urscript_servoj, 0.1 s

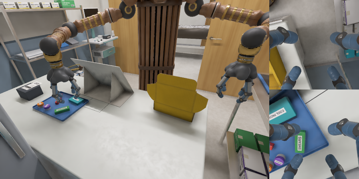R joints 73 76 -93 93 77 -88 27, 650 -530 129, -1 1 -100, 99 -11 -1, 79, tips 0 -49 179, 49 0 179, -1 50 179, -49 0 179. L joints 69 79 -98 112 77 -87 -33, 603 374 139, 0 0 -100, -21 98 0, 89, tips 0 54 179, 55 0 179, 0 -54 179, -55 0 179. Torso joints 376. Base. Camera 1255 -55 549, -85 -11 -52, -11 99 -4
servoj([1.2690, 1.3311, -1.6145, 1.6311, 1.3358, -1.5421, 0.4792]) # right
rq_move(152) # right
set_thumb([0.000, -0.049, 0.179]) # right
set_index([0.049, 0.000, 0.179]) # right
set_middle([-0.001, 0.050, 0.179]) # right
set_ring([-0.049, 0.000, 0.179]) # right
servoj([1.2012, 1.3805, -1.7045, 1.9615, 1.3390, -1.5182, -0.5799]) # left
rq_move(139) # left
set_thumb([0.000, 0.054, 0.179]) # left
set_index([0.055, 0.000, 0.179]) # left
set_middle([0.000, -0.054, 0.179]) # left
set_ring([-0.055, 0.000, 0.179]) # left
set_torso([0.376])
set_base([0.000, 0.000, 0.0000])

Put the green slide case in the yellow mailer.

servoj([1.2952, 1.3101, -1.6338, 1.5609, 1.3076, -1.5012, 0.4433]) # right
set_index([0.050, 0.000, 0.179]) # right
set_middle([0.000, 0.050, 0.179]) # right
servoj([1.2007, 1.3806, -1.7048, 1.9605, 1.3391, -1.5183, -0.5804]) # left
set_base([0.000, 0.000, -0.0003])
